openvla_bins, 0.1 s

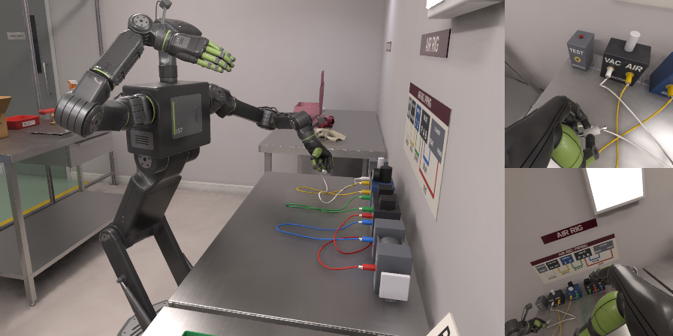R -102 -303 1181, 60 38 71, 74 9 -67, 96, tips 15 -12 123, 21 106 124, 4 106 125, -13 107 122, -28 104 102. L 268 21 1580, -6 94 -32, -84 -23 -50, 2, tips 18 -34 107, 18 -56 108, 7 -45 62, -10 -43 56, -22 -42 50. Base. Camera 520, 0 -96 -28

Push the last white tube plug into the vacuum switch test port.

128 128 128 128 128 128 255 128 128 128 128 128 128 128 128 128 128 128 128 128 128 128 135 128 133 126 112 125 0 128 128 128 128 128 128 128 128 128 128 128 128 128 128 128 128 128 128
